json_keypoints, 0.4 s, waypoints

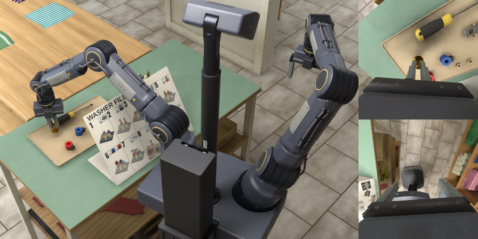R 418 -152 364, 0 0 -100, 0 -100 0, 110. L -1 738 76, 0 0 -100, 66 -75 0, 11. Base. Camera -909 -441 1383, 62 39 -68, 51 -86 -2
{"right": {"points": [417.7, -152.1, 484.2, 417.5, -87.3, 364.1, 417.5, -217.3, 364.3]}, "left": {"points": [-0.9, 737.9, 195.8, 9.5, 726.5, 75.7, -11.2, 750.1, 75.8]}, "base": [0.0, 0.0, 0.000]}

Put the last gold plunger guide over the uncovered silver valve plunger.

{"right": {"points": [418.2, -152.1, 484.1, 418.1, -87.1, 364.0, 418.1, -217.1, 364.1]}, "left": {"points": [137.5, 688.0, 216.1, 144.2, 680.6, 96.1, 131.0, 695.6, 96.1]}, "base": [0.0, 0.1, 0.000]}
